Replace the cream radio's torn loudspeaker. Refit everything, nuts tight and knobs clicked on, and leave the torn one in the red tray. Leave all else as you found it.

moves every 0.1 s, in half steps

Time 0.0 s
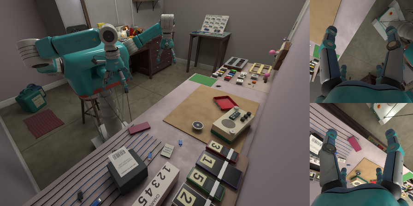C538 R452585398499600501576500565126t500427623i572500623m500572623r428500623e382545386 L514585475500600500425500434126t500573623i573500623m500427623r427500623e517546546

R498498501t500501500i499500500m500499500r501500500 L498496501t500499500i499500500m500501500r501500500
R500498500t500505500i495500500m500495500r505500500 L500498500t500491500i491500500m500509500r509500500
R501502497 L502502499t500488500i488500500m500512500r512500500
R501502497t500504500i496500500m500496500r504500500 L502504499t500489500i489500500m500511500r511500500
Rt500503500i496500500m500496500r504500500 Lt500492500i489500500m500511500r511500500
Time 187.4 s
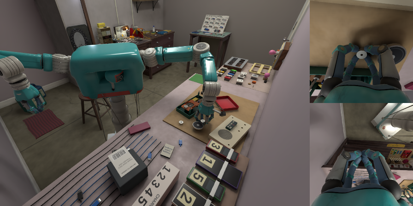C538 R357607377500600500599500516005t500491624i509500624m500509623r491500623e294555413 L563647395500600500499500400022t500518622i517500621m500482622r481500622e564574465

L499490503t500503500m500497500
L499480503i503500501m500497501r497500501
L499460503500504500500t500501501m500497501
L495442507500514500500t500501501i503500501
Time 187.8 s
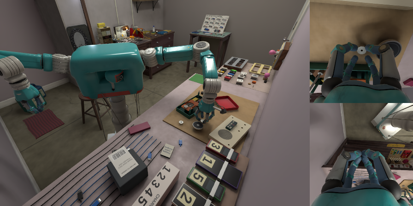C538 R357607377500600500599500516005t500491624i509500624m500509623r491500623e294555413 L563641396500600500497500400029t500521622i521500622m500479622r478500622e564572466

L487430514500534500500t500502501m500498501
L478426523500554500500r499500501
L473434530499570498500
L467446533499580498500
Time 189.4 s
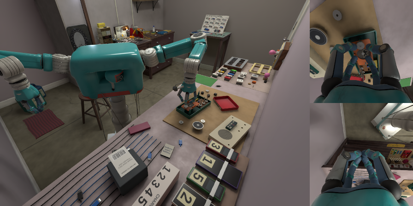C538 R357607377500600500599500516005t500491624i509500624m500509623r491500623e294555413 L541627417500600500405500532032t500523623i522500623m500477623r477500623e564563485

L501498502500500500500
hold
hold
L500502500500514500500
L499506498500532500500
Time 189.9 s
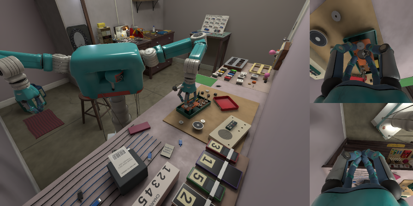C538 R357607377500600500599500516005t500491624i509500624m500509623r491500623e294555413 L542627417500600500408500539032t500523623i522500623m500477623r477500623e564563485

L498510496498546501500
L498516496498552501500
L499524498500540500500
L500528500500520500500
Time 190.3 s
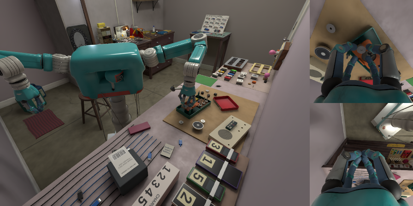C538 R357607377500600500599500516005t500491624i509500624m500509623r491500623e294555413 L541632416499600500424499565032t500523623i522500623m500477623r477500623e564565483

L500522500499508498500
L499514503
hold
L500500500
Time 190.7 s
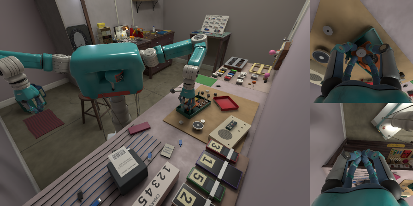C538 R357607377500600500599500516005t500491624i509500624m500509623r491500623e294555413 L541635416500600500426500567032t500523623i522500623m500477623r477500623e565566483

hold
hold
Lt500497500i497500500m500504500r505500499
Lt500496500i496500500m500505500
Lt500496500m500505500r505500500
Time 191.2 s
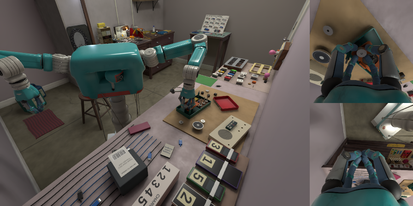C538 R357607377500600500599500516005t500491624i509500624m500509623r491500623e294555413 L541635416500600500425500567026t500520623i520500623m500481623r481500623e565566483

Lt500496500i496500500m500505500r505500500
Lt500496500i496500500m500505500
Lt500498500i496500500r500500499
Li499500500m500503499r503500499
Lt500489494i485500492m500517491r517500491
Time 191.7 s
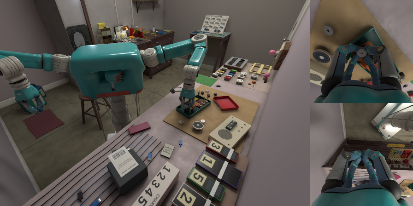C538 R357607377500600500599500516005t500491624i509500624m500509623r491500623e294555413 L541635416500600500425500567021t500518623i517500623m500483624r482500623e565566483

Lt500480488i473500482m500529480r530500481
Li475500483m500528481r528500482
L498496501500498500500i476500484m500526482r526500483
L498498501500494500500i476500485m500526483
